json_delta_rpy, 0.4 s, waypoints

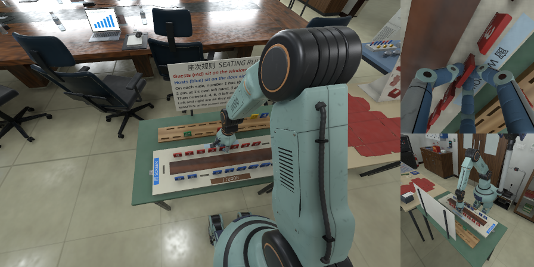R 402 54 25, -2 0 -100, 100 9 -2, 3, tips 0 -13 147, 5 5 145, -7 5 144. Base. Camera 43 205 719, 55 -4 -83, -7 -100 0

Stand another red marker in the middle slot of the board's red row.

{"arm": {"position": {"x": 0.8, "y": -0.2, "z": -0.9}, "grip": 0.00, "thumb": {"thumb_x": 0.0, "thumb_y": -1.1, "thumb_z": 0.0}, "index": {"index_x": 1.0, "index_y": 0.1, "index_z": 0.0}, "middle": {"middle_x": -1.0, "middle_y": 0.1, "middle_z": 0.0}}}
